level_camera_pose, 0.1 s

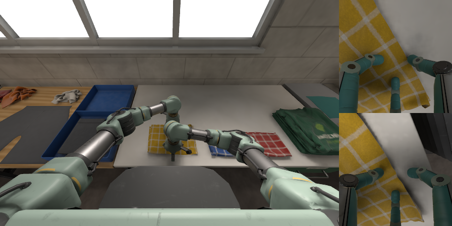R 19 662 267, -1 100 -1, -87 -1 -49, 50, tips 0 -33 147, 29 16 146, -29 17 146. L 21 664 448, 0 100 3, 2 -3 100, 50, tips 0 33 147, 28 -16 147, -29 -17 147. Base. Head 0 49. Camera 1502, 0 75 66, 100 0 0
R505665317499600499413499451050t500500500i500500500m500500500 L505666362500600503502497600050t500500500i500500500m500500500 B500500500 E500500

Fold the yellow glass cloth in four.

R505666317 Li501500500
